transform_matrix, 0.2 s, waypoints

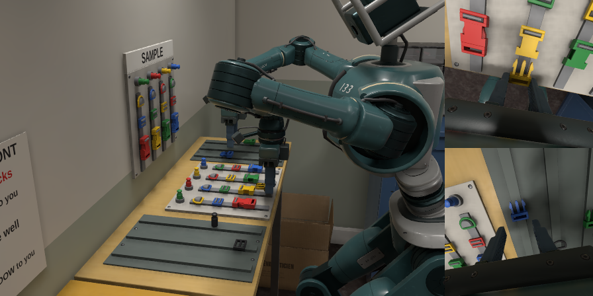R 448 -228 60, -1 0 -100, 0 -100 0, 46. L 292 42 35, -1 0 -100, 1 -100 0, 33. Base. Camera 170 1119 503, 21 -92 -32, -98 -22 -1
right matrix: 1.000 -0.002 -0.006 0.448 -0.002 -1.000 0.003 -0.228 -0.006 -0.003 -1.000 0.060; gripper: 0.046
left matrix: 1.000 0.008 -0.008 0.292 0.008 -1.000 0.000 0.042 -0.008 0.000 -1.000 0.035; gripper: 0.033
base: 0.000 0.000 0.000

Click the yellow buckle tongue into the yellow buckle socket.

right matrix: 1.000 -0.003 -0.004 0.449 -0.003 -1.000 0.000 -0.230 -0.004 0.000 -1.000 0.060
left matrix: 1.000 0.008 -0.006 0.292 0.008 -1.000 -0.003 0.040 -0.006 0.003 -1.000 0.031; gripper: 0.022
